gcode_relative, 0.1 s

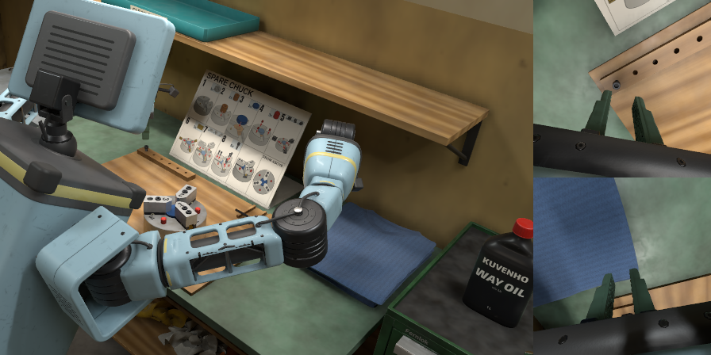R 601 -337 161, 0 -1 -100, -100 3 0, 22. L 630 353 93, 0 -1 -100, -65 -76 1, 29. Base. Camera -377 -901 893, 69 52 -50, 65 -75 11

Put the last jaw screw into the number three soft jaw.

T2 G91 G1 X1.0 Y1.1 Z0.1
